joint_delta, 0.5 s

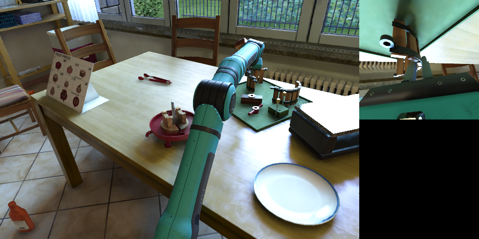R joints -30 41 54 13 50 -22, 1001 584 872, 41 43 -81, -73 69 0, 15. Camera -28 -317 1431, 44 72 -54, 83 -56 -6

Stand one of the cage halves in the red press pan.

R498496467490539522486
